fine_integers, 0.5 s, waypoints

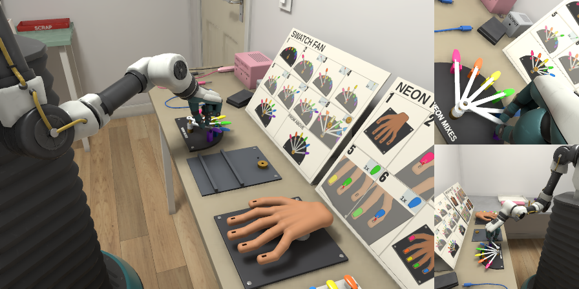R 422 -323 840, 6 -2 -100, 97 -21 6, 0, tips 14 38 125, 16 56 126, 7 44 65, -10 42 57, -21 41 52. Base. Camera -253 -819 1299, 70 47 -54, 56 -83 0
42243,-32286,84014,24080,19358,574,0,1446,3829,12481,1600,5571,12581,675,4446,6476,-1032,4211,5732,-2139,4112,5222,0,0,0

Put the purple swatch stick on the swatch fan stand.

42428,-32383,83172,24040,19532,616,0,1608,4696,12171,1760,4806,12268,673,4440,6455,-968,4155,5776,-2085,4042,5282,4,6,5
